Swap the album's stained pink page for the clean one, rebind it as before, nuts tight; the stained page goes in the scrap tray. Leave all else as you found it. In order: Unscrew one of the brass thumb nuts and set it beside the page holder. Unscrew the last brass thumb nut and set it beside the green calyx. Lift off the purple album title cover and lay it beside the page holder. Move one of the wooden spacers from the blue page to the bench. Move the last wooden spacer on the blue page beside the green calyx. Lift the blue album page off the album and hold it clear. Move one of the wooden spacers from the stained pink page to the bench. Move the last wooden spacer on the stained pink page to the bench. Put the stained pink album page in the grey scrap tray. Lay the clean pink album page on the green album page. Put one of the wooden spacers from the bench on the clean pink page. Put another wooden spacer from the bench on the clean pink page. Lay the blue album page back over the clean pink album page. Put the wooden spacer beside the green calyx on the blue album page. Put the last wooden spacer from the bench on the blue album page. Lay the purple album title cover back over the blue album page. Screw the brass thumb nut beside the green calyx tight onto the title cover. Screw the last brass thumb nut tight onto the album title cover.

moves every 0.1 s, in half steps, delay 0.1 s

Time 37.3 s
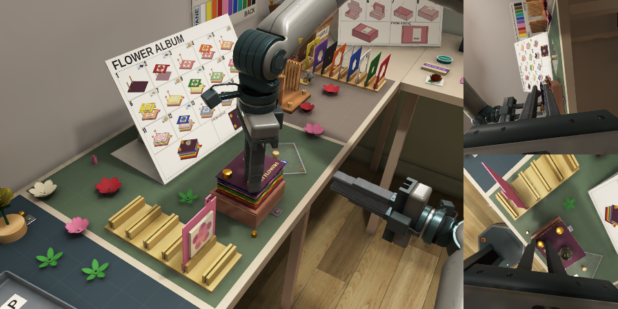C536 R511630405500600499491501600026e570533458 L553633414423500563500600500016e570656298

R499498497500642500500
R501498498501640498500
R501498498501640498500e494480490
R501498498500640500500
R501498498500642500500
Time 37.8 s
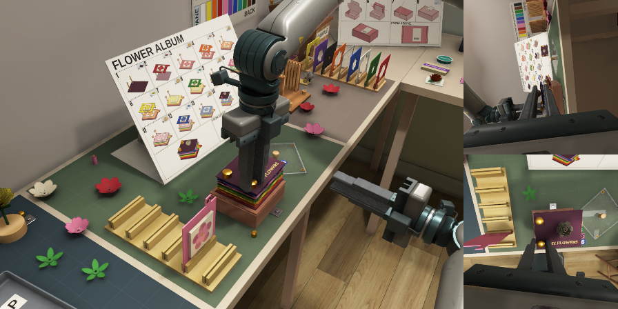C536 R510630405500600499578500562026e570530456 L553633414423500563500600500016e570656298

R501498498500642500500
R501498498501638498500
R501498498501618498500e494482487
R501498498500594500500
R501498498500558500500
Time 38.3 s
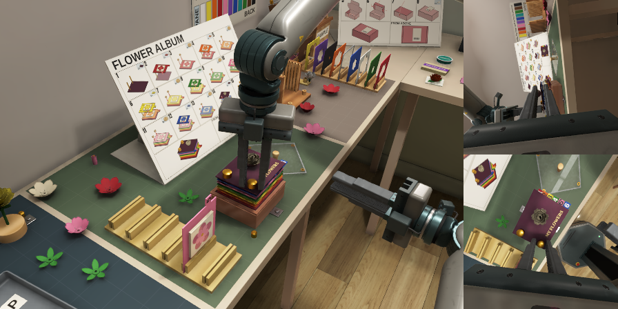C536 R510630405500600499596500471026e569526455 L553634414423500563500600500016e570656298

R501498498500530500500
hold
hold
hold
R501498498500500500488
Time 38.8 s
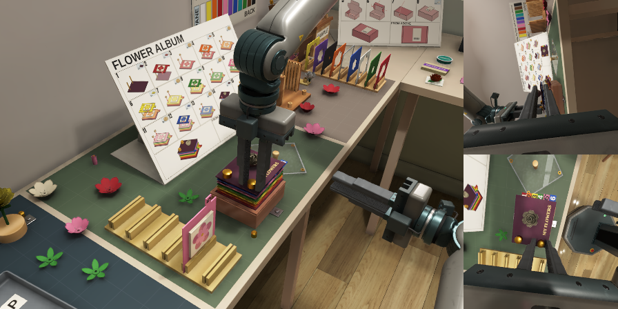C536 R510630405500600499585500447026e569524454 L553633414423500563500600500016e570656298

hold
hold
hold
R501498498502496501500
R501498498502478501500
R501498498500452500500
